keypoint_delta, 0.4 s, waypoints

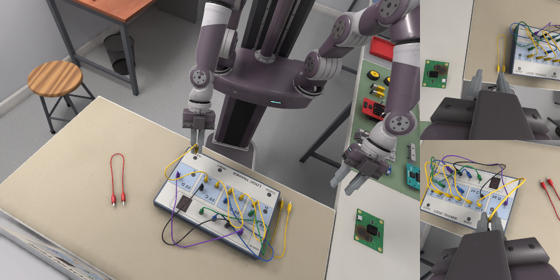R 37 641 390, 1 81 -59, -100 0 -2, 11. L 462 596 267, -26 88 -41, -88 -5 47, 35. Base. Camera 806, 10 83 55, 99 -12 0

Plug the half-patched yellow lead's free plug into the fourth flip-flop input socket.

R501545482489500499511499499 L528501495521511501524505508 B500500500
